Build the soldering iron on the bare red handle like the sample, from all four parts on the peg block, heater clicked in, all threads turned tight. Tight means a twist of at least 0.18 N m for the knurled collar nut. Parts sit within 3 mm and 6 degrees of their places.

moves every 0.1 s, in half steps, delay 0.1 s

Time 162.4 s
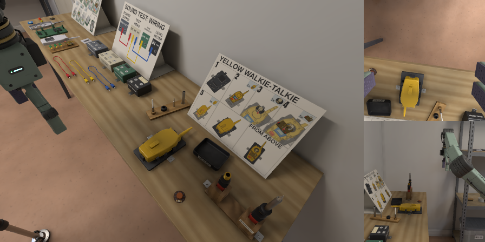C548 R435572318500600500424500565120e377554372

hold
R500494500
R500480500e500482500
R500464500e500464500
R499458498e500456500
R500462500e498458501
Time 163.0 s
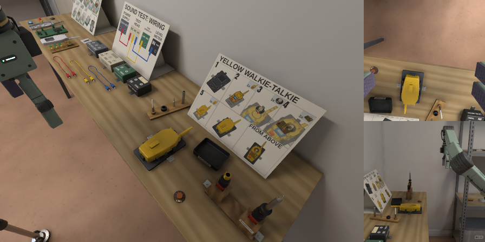C548 R434565318500600500424500565120e377548372

R500474500e500470503
hold
hold
hold
hold
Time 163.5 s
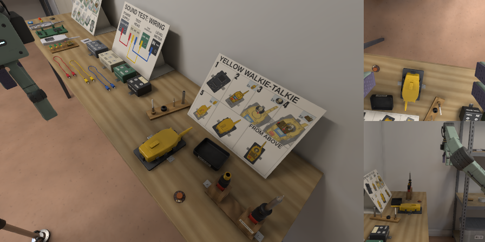C548 R434562318500600500424500565120e377544372

R500498500
B502499500
B509494500
B521487500
B534479499
B544473499
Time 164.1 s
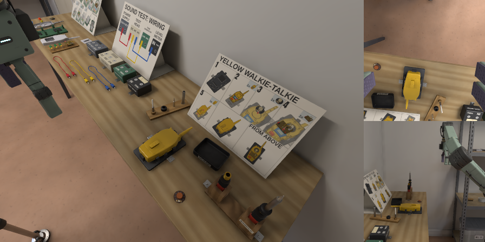C548 R440561320500600500424500565120e385544375

B549469499
B551467499
B550468499
B545472499
B537478499
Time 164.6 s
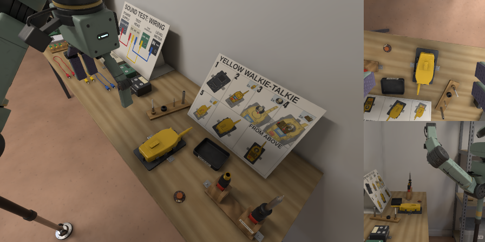C548 R471562329500600500424500565120e416544384

B527484500
B514491500
hold
hold
hold
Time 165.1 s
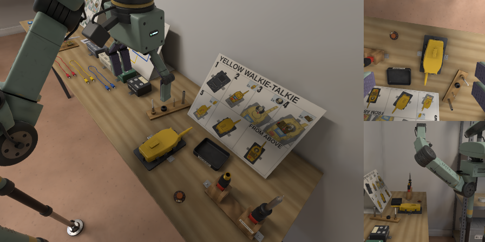C548 R482562332500600500424500565120e424544387

hold
hold
hold
R499510511500500500460
R498524525500500500460
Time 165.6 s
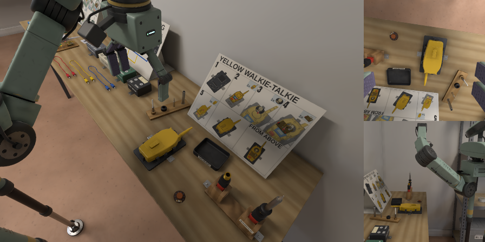C548 R481562333500600500424500565120e424544387

R496540545500500500460
R495552559500500500460
R495562568500500500460
R494566570500500500460
R494568573500500500460e448538534
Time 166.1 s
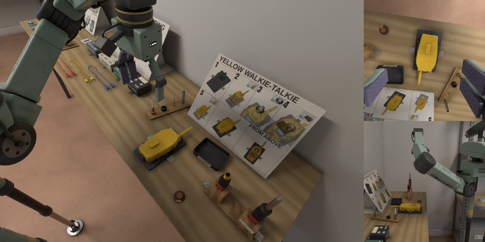C548 R481575347500600500424500565086e417557398

R495568575500500500460e438524526
R493568575501500502460e443526522
R494566573500500500465e441518516
R494568576e445522515
R492566577e455536518
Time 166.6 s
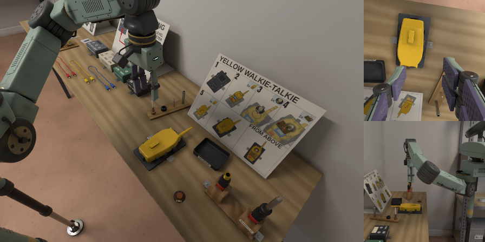C548 R479593367500600499424500565040e401564404

R495564575e459526511
R495564578e454512505
R494562579e460516505
R494562579e469534510
R494558573e478540511
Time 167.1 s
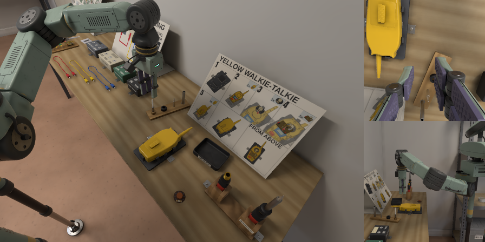C548 R477611387500600499424500565028e391571406

R493550566503500500500
R495536549
R499522533
R500510516
hold
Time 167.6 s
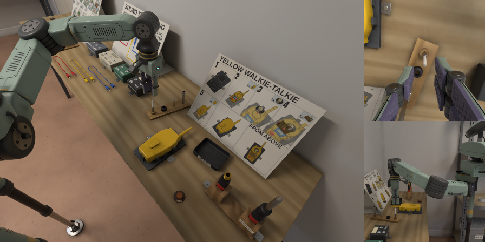C548 R477621401500600500424500565028e388577408

hold
hold
hold
hold
R503514500
R507532502
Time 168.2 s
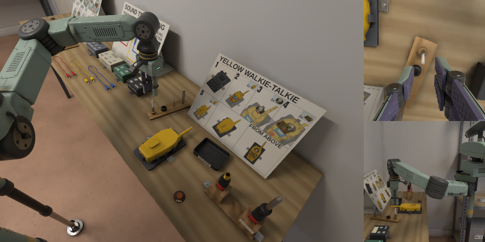C548 R476621401500600500424500565028e388577408

R507552502
R505564503
R503558500
R500544500
R500532500
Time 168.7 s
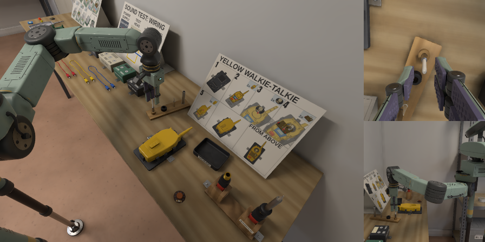C548 R478635402500600500424500565028e388584409

R500524500
R500514500
hold
hold
R500498500500500500472
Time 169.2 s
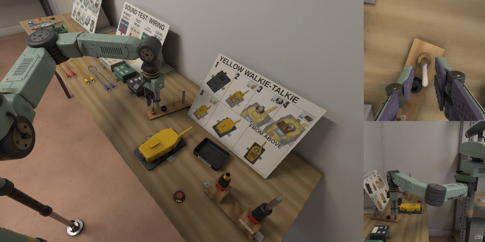C548 R478640402500600500424500565028e388586410

hold
hold
hold
hold
hold
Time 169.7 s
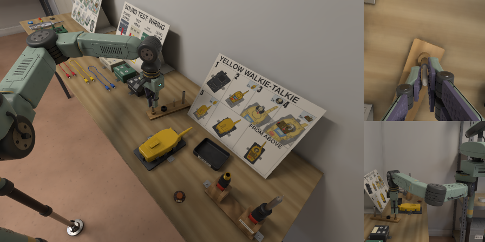C548 R478639402500600500424500565005e388586409

hold
hold
hold
hold
R500484500
R500464500
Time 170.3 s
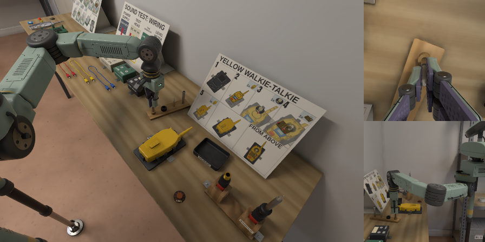C548 R478638402500600500424500565005e388585409

R503436497
R507418489
R519416470
R534428450
R548442433
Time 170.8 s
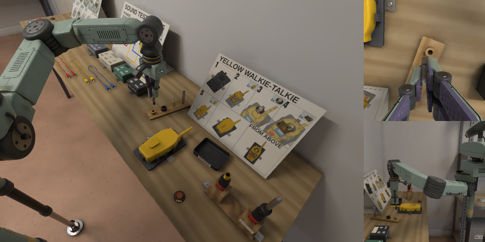C548 R482619396500600500424500565005e394575408

R554454425
R556456421
R553458421499500498500
R556458418
R556462421
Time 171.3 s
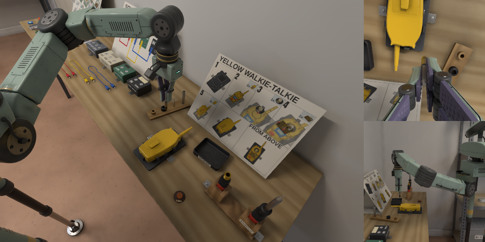C548 R496607374500600500424500565005e413566403

R556466418
R558468417
R559470415
R559476415
R558480414
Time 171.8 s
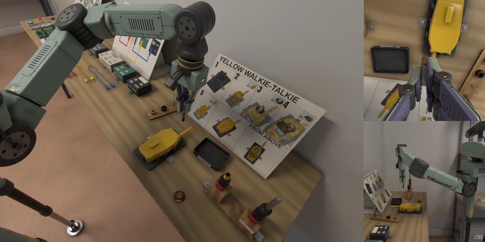C548 R512599352499600500424499565005e434559392

R560484413
R561488411
R561492414
R561494414
R560496413
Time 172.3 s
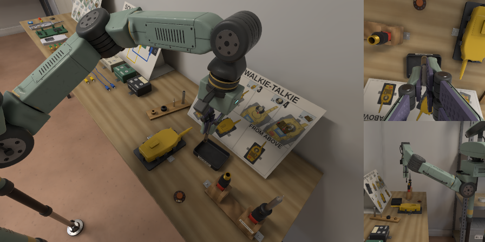C548 R528595329499600500424499565005e454557374

R556498418
R553498426
R538506449
R522512471
R508510488
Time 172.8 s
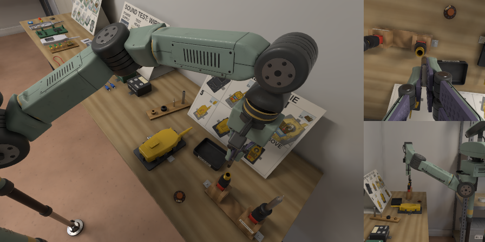C548 R539596312500600500424500565005e466558359

R503504497
hold
hold
R500514500
R500528500
R500534500
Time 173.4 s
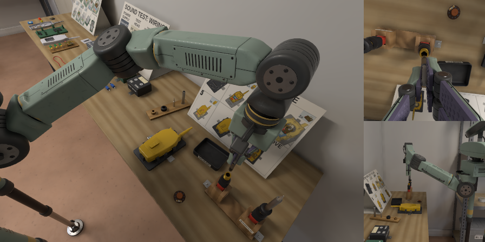C548 R540599311500600500424500565005e466560360

R502528499
R500524497
R499522498
R500520500
R500524500
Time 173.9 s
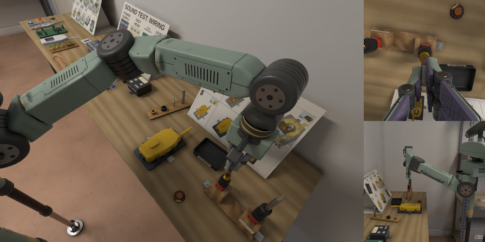C548 R540605311500600500424500565005e467562361

R501532502
R501534502
R500536500
R500542500e502512506
Re501510504
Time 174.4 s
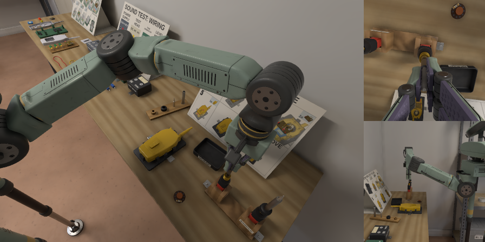C548 R539606311501600500424501565005e466563362

hold
hold
hold
R503530500
R503516500
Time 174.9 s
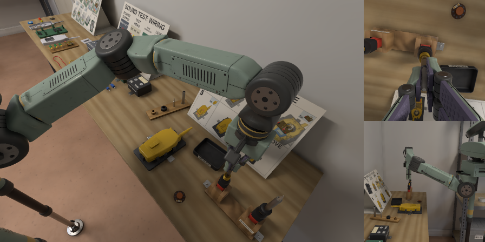C548 R540606311501600499424501565005e466562362

R501498502
R501480502
R503468503
R503470503
R501484502
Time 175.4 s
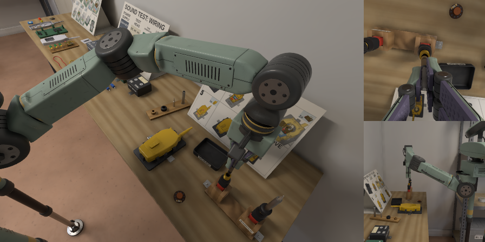C548 R540601312500600500424500565005e466560360

hold
hold
hold
R500512500503500497500
R500524500506500495500
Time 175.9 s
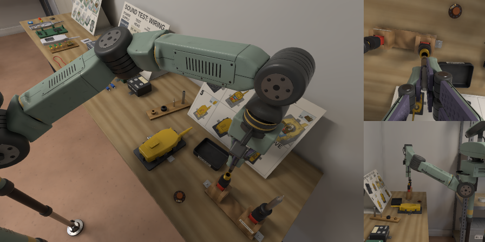C548 R540601312501600501424500565005e466560360

R498524501
R499520498
R500518500
R500518500
R500518500
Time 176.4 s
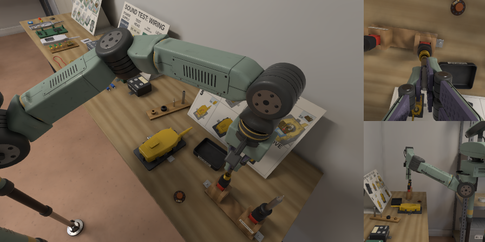C548 R540607312502600503424500565005e466562361

R500518500
R500516500
R500514500
R500514500
R500520500
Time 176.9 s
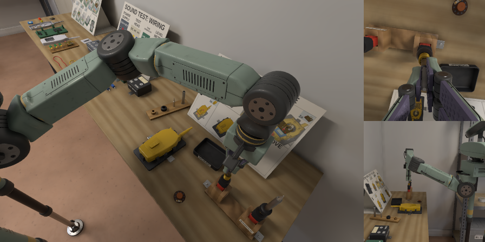C548 R540609312503600503424500565005e466563362

hold
R501520502
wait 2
R501512502
R501506502
R500500500
R500494500
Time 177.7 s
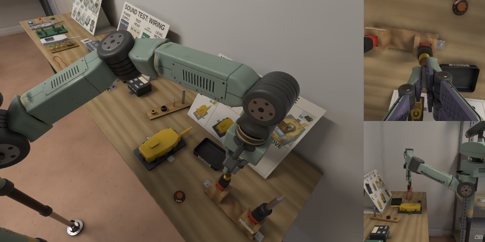C548 R540610312502600502424500565005e466563362

hold
R500494500
hold
hold
R500504500
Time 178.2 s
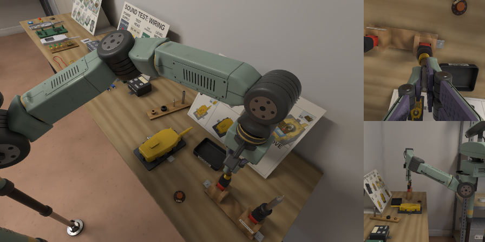C548 R540609312502600503424500565005e466563362

R500508500500500500522
hold
hold
R500502500
hold
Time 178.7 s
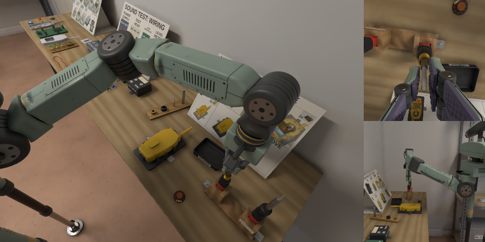C548 R540610312502600503424500565020e466563362

hold
R500498500
R500482500
R500462500
R500436500
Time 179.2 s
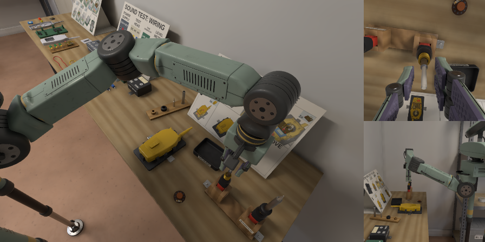C548 R540607312502600503424500565028e466561361

R498420504500502500500
R495420515500504500500
R488438532500504500500
R477466559
R469492581500504503500
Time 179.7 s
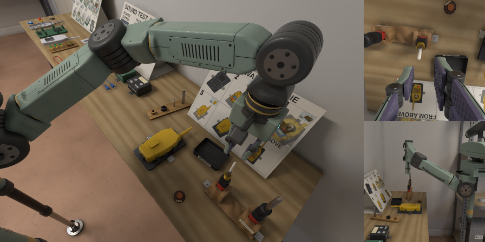C548 R538589316503600502426500567028e462555362

R464508596500504503500
R464514596498504501500
R462518598500504500500e444504566
R462520598498504501500
R463522595500504503500
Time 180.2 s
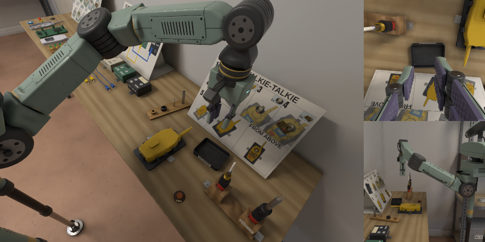C548 R528592342502600502428500570028e447556380

R464528596
R465530595501504502500
R464534596498504501500
R463538595498504501500
R463542595
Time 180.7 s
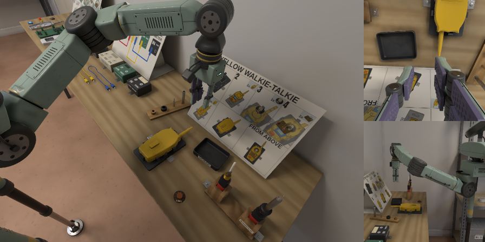C548 R519600368501600501431501572028e433563394

R464544591501504502500
R466548589501504502500
R466550589498504501500
R467550588500504500500
R466554589501504502500
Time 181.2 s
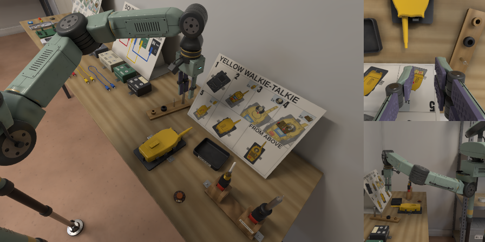C548 R510612392501600500433501575028e420571403

R466552584501504502500
R470550578500504500500
R472550571
R481544548500502500500
R493534522
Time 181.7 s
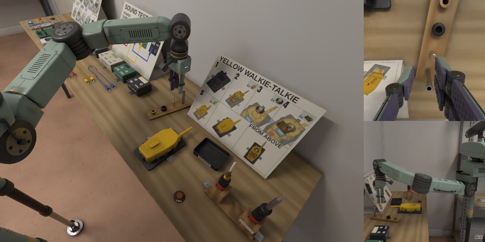C548 R501626413500600500436500577028e412579407

R500518506
R498506501501500502500
R500500500
hold
R502502499
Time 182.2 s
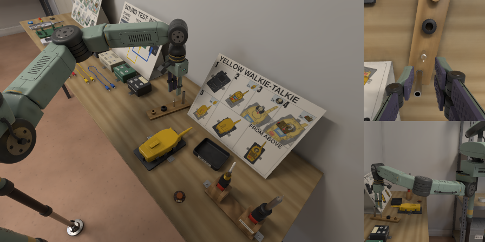C548 R501629414500600500436500577028e412580407

R500514500
R500532500
R500554500
R500566500
R499560498
